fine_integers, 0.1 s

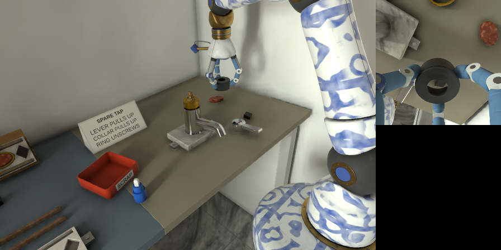R 530 -131 138, 0 0 -100, 1 -100 0, 50, tips 0 -35 146, 28 17 145, -28 16 145. Base. Camera -7 458 473, 67 -52 -53, -66 -75 -9
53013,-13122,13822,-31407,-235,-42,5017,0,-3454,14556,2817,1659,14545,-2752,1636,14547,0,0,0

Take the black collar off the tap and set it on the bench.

52990,-13409,7828,-31453,-351,-94,3531,0,-266,13115,-989,-530,12100,963,-563,12108,-18,-13,-1
